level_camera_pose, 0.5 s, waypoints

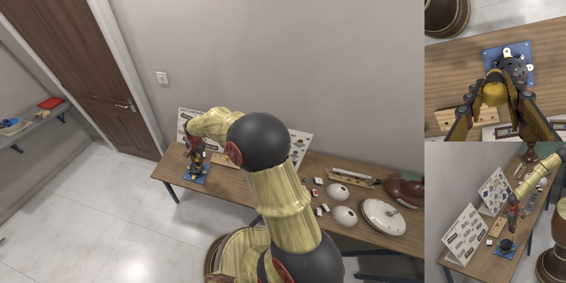R -85 723 454, 0 100 -1, -90 0 43, 31. Base. Camera 958, 0 77 64, 100 0 0
R479681364500600499410500543031 B500500500

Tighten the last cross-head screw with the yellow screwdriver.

R478681363500600500505500600022
